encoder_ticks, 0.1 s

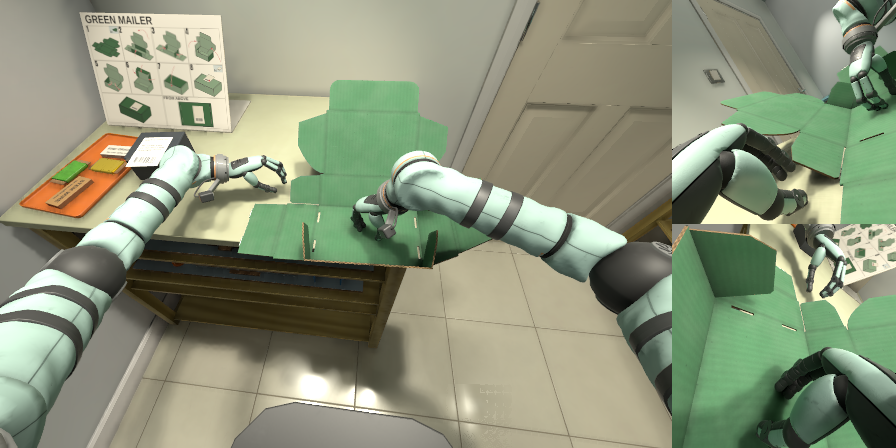R joints 69 34 -60 92 81 -77 38, 519 -9 838, -8 -11 -99, 61 78 -14, 34, tips 13 16 104, 18 62 105, 4 64 105. L joints 52 41 -25 49 145 -76 -49, 626 219 854, 6 -61 -79, -52 65 -55, 20, tips 12 -23 105, 18 -56 105, 4 -56 105. Torso joints 213. Base. Head 7 43. Camera 155 11 1329, 61 9 -79, 12 -99 -2
2834,2437,1364,3093,2975,1171,2480,34,13,16,104,18,62,105,4,64,105,2640,2511,1763,2602,3700,1184,1489,20,12,-23,105,18,-56,105,4,-56,105,213,0,0,2048,2126,2537

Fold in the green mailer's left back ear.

2833,2430,1357,3081,2975,1167,2478,42,13,16,104,18,75,105,3,66,106,2713,2456,1755,2477,3683,1169,1467,20,13,-23,105,18,-56,105,4,-56,105,213,0,0,2048,2126,2537
